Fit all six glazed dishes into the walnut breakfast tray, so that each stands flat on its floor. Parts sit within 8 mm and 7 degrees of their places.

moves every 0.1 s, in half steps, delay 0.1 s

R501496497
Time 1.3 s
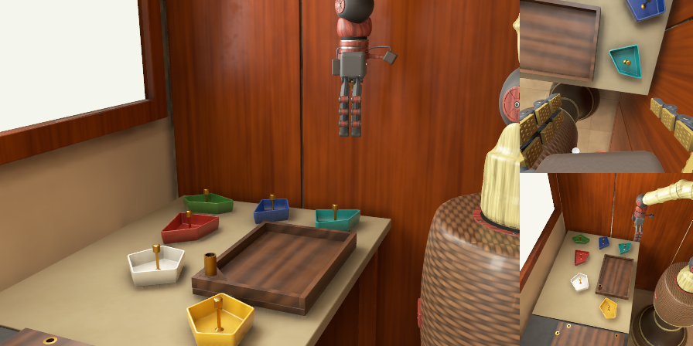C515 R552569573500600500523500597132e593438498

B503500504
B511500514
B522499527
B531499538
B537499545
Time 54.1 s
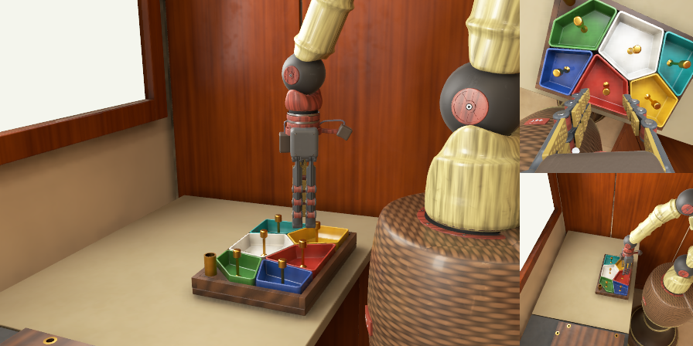C515 R521597523499600501502499600054e565441488

R502436499
R500460500
hold
hold
hold
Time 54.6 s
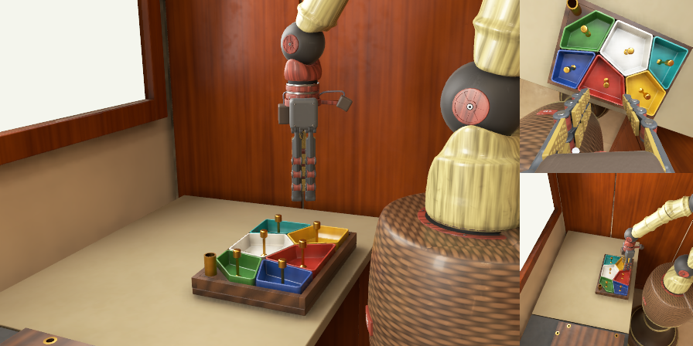C515 R520586523500600500502500600054e574436481

hold
R504496499
hold
hold
hold
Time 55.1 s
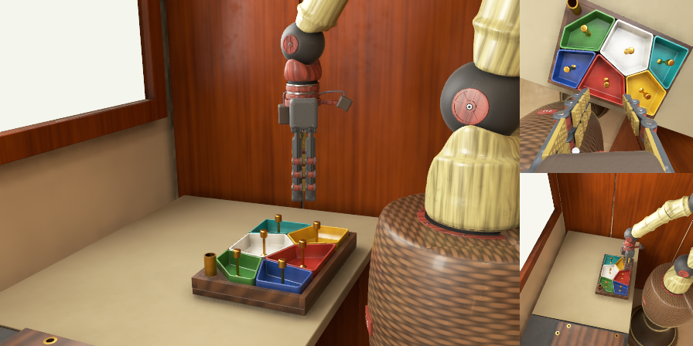C515 R521586523500600500502500600054e574436481

hold
hold
hold
hold
hold
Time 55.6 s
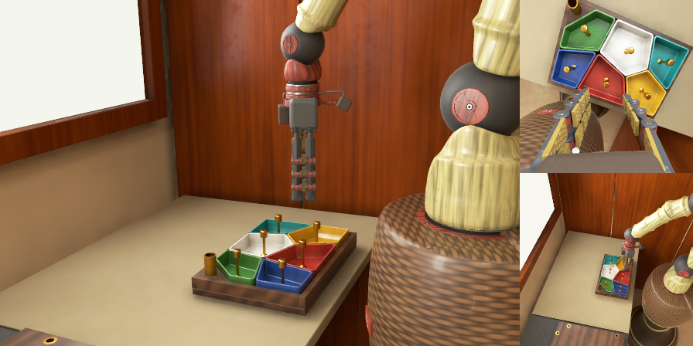C515 R521586523500600500502500600054e574436481

hold
hold
hold
hold
hold
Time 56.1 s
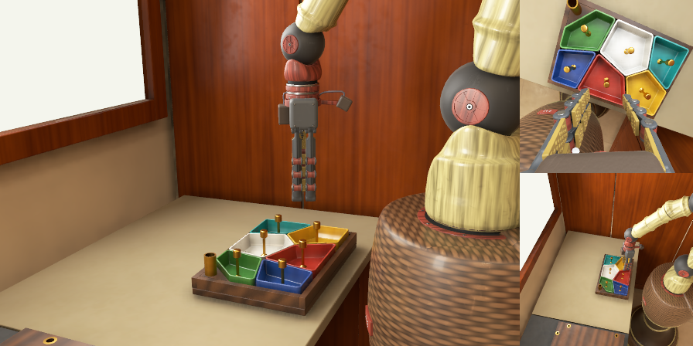C515 R521586523500600500502500600054e574436481

done
